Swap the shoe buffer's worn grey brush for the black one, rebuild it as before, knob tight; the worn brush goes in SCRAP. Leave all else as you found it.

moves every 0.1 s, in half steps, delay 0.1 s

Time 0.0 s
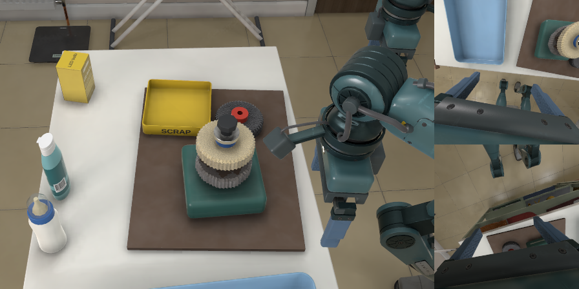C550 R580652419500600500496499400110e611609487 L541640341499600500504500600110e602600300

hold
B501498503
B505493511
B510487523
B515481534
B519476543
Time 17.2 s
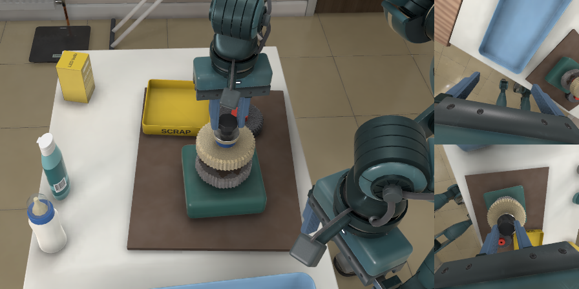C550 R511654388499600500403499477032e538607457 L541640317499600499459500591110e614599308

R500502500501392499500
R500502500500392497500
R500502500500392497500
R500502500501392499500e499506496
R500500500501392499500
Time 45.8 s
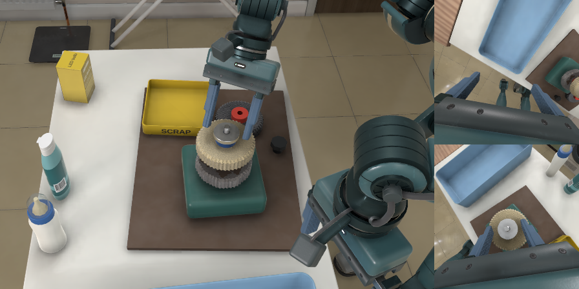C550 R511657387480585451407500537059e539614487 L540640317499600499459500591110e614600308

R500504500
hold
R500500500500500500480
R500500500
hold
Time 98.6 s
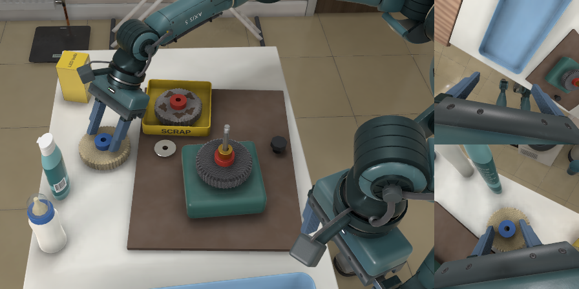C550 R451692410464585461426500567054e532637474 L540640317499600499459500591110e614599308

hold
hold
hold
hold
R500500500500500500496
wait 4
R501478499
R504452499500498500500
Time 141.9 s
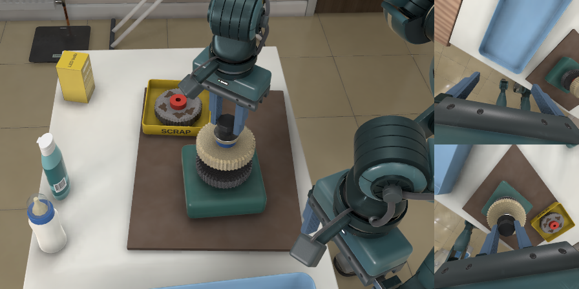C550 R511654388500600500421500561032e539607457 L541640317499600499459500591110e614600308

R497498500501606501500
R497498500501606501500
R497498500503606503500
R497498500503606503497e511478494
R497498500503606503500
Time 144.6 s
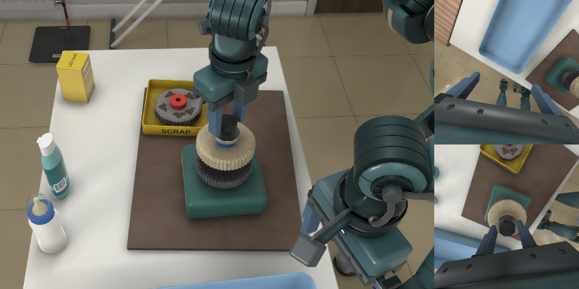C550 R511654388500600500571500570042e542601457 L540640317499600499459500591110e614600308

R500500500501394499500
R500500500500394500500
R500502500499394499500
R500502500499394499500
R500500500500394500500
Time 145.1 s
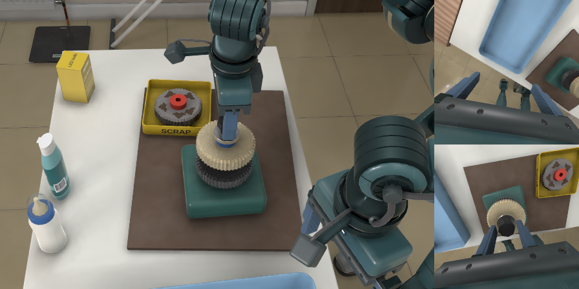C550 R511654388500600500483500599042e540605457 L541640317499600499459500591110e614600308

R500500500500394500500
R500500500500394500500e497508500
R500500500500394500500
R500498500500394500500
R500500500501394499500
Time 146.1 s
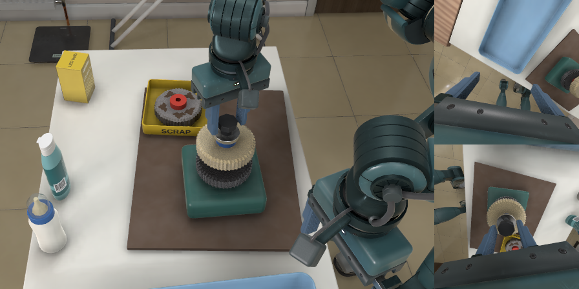C550 R511654388500600500415500448042e537612457 L540640317499600499460500591110e614600308

R500500500500394500500
R500500500501394499500
R500500500500394497500
R500500500499396499500
R500500500500410500500
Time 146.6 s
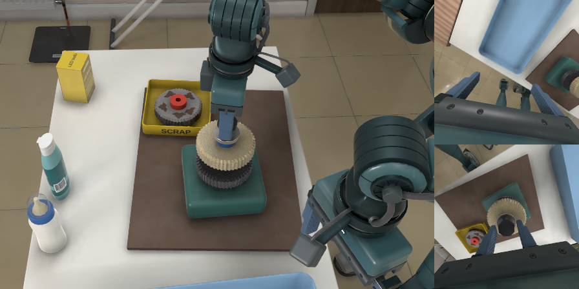C550 R511654388500600500495500400042e536615457 L540640317499600499459500591110e614600308

R500500500500428500460
R500500500500456500460
R500500500500482500460
hold
R500500500500500500460
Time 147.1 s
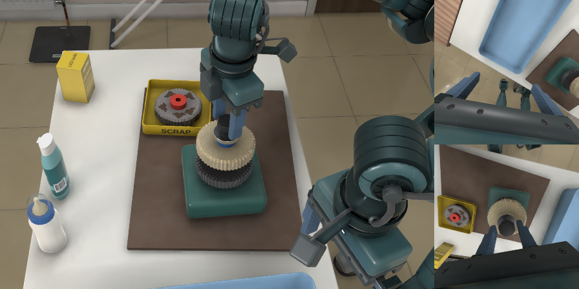C550 R511654388500600500547500412041e535616457 L540640317499600499459500591110e614600308

hold
hold
hold
hold
R500500500500530500500e503490500
R500500500500562500500
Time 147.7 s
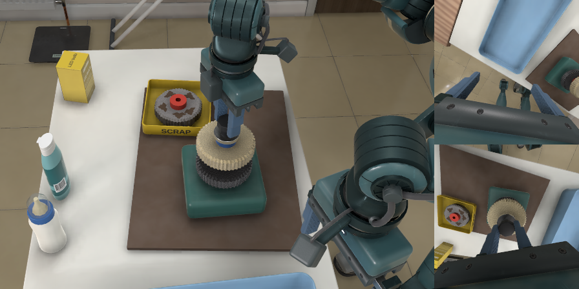C550 R511654388500600500546500411031e535616457 L541640317499600499459500591110e614600308

R500500500501586501500
R500500500501600501500
R500500500501608501500
R500500500501610501500
R500500500501610501500
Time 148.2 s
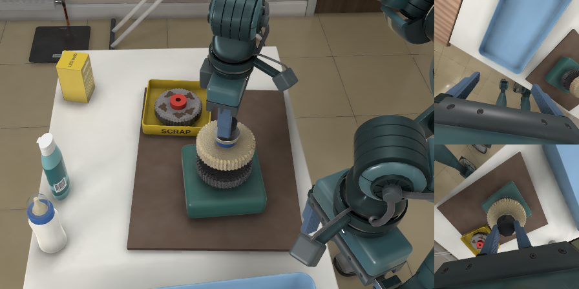C550 R511654388500600500463500407031e536614457 L540640317499600499459500591110e614600308

R500500500501608501500e506484500
R500500500501608501500
R500500500501610501500
R500500500501610501500
R500500500501606501500
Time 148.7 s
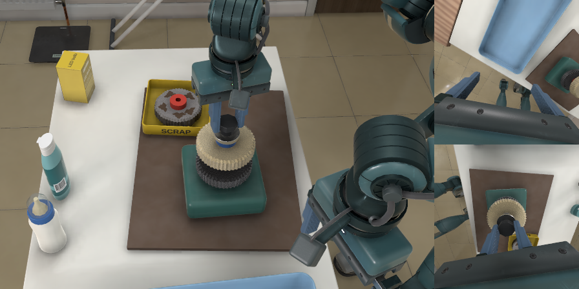C550 R511655388500600499402500481031e537611458 L540640317499600499459500591110e614600308

R500500500500500500500
hold
hold
hold
hold
R500500500500504500500
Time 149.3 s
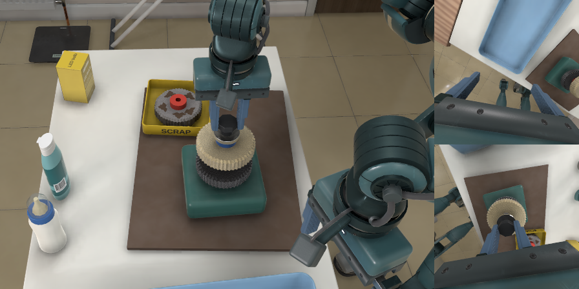C550 R511655388500600499400500492031e537611458 L540640317499600499459500591110e614600308

R500500500500524500500
R500500500500544500500
R500500500500536500500
R500500500500516500500
hold
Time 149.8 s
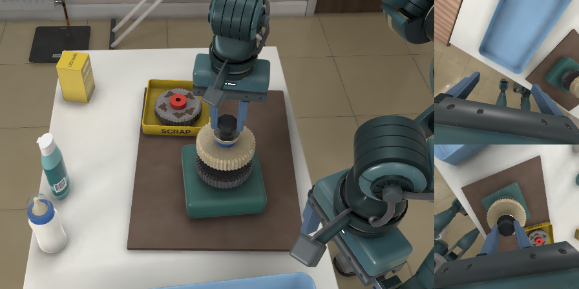C550 R511655388500600499401500512031e537611458 L540640317499600499459500591110e614600308

hold
R500500500500518500500
R500500500500530500500
R500500500500524500500
R500500500500512500500
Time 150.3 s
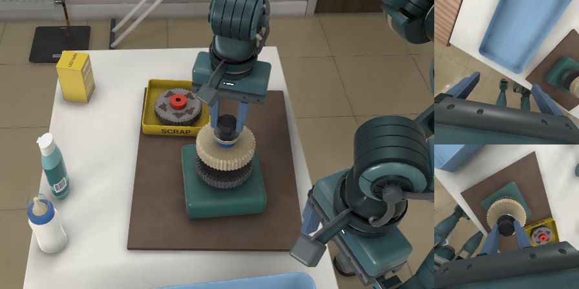C550 R511655388500600499403500524031e537610458 L540640317499600499459500591110e614600308

hold
hold
R500500500500504500517
hold
hold
hold
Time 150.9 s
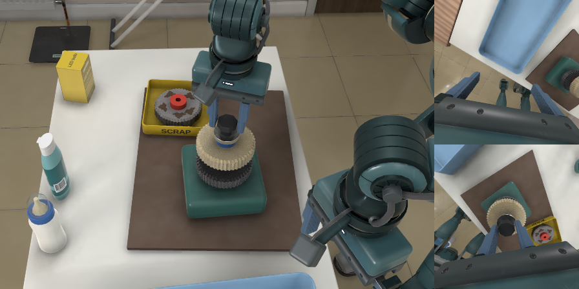C550 R511655388500600499404500527041e537610458 L540640317499600499459500591110e614600308

hold
hold
R500490500500500500540
R500472500500502500540
R507450501501502501540
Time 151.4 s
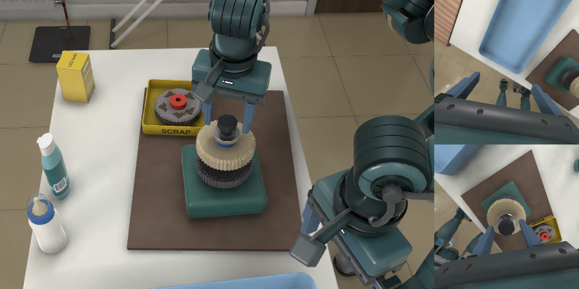C550 R511653388500600499404500528058e537610458 L540640317499600499459500591110e614600308

R521432504503502500540
R545434508501500499539e519460510
R570454514
R578478517
R571492516
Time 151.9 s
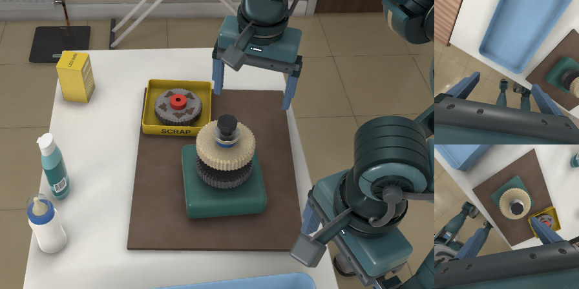C550 R522639391500600500404500528103e541602460 L541640317499600499459500591110e614600308

R554498510
R535500506
R520500505
hold
R503500500500500500500
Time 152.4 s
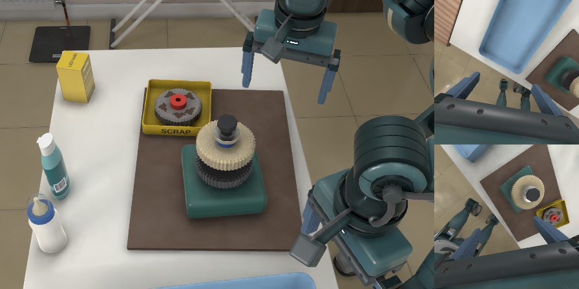C550 R533639393500600500404500528110e542600465 L540640317499600499459500591110e614600308

hold
hold
hold
hold
hold
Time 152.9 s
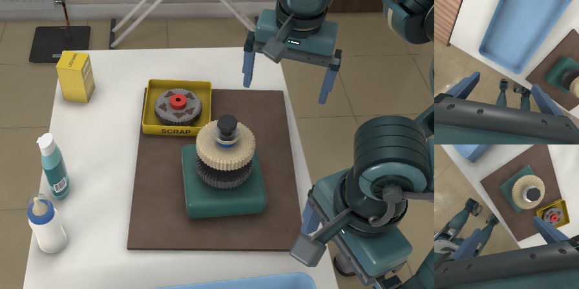C550 R533639393500600500404500528110e542600466 L540640317499600499459500591110e614600308

hold
hold
hold
hold
hold
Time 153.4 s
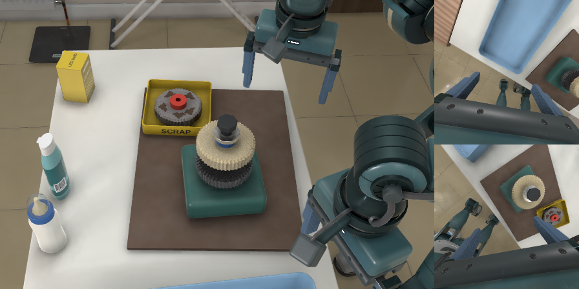C550 R533639393500600500404500528110e542600465 L540640317499600499459500591110e614600308

done
